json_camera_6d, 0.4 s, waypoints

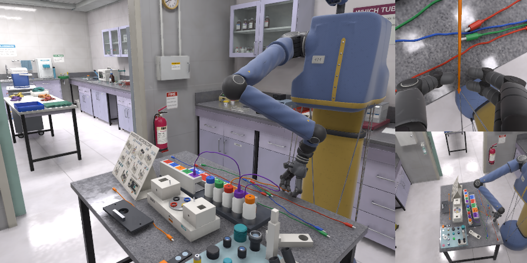R 455 312 1382, -29 93 24, -16 -29 94, 21, tips 0 -23 159, 15 21 160, -15 21 160. Base. Camera 690, -1 -96 -27
{"arm": {"position": [0.455, 0.312, 1.382], "rotation": [-0.944, -0.235, -0.230, -0.157, -0.294, 0.943], "gripper": 0.021, "thumb": [0.000, -0.023, 0.159], "index": [0.015, 0.021, 0.160], "middle": [-0.015, 0.021, 0.160]}, "base": [0.000, 0.000, 0.000]}

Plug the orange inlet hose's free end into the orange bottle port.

{"arm": {"position": [0.454, 0.306, 1.384], "rotation": [-0.860, -0.499, -0.110, 0.035, -0.274, 0.961], "gripper": 0.022, "thumb": [0.000, -0.023, 0.158], "index": [0.015, 0.022, 0.160], "middle": [-0.015, 0.021, 0.160]}, "base": [0.000, 0.000, 0.000]}
